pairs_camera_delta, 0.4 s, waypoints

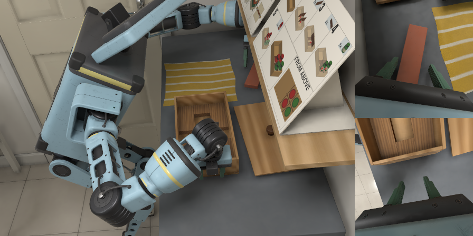R 102 167 1196, 9 58 81, 99 -11 -3, 50. L 330 -223 1676, -5 98 20, -91 -12 39, 80. Camera 1038, -10 -73 -68

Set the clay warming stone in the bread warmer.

R: position x=+0 y=+0 z=+0 | L: position x=+9 y=+9 z=+7 rotation rx=+1.7 ry=-2.6 rz=+2.6
